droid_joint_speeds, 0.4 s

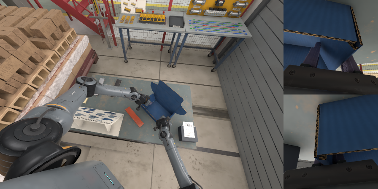R joints 26 4 -68 67 9 -65 65, 512 13 27, 50 -9 -86, 12 99 -3, 13. L joints 45 45 -84 84 -23 -35 94, 541 249 47, 50 -6 -87, 13 99 1, 50. Torso joints 628. Base. Head 41 62. Camera 209 42 893, 35 31 -88, 66 -75 0

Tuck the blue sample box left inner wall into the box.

[0.00, 0.00, 0.00, 0.00, 0.00, 0.00, 0.00, 1.00, 0.00, -0.03, -0.05, -0.07, 0.05, -0.11, -0.10, 0.76, 0.000, 0.000, 0.000, 0.000, 0.00, 0.00]
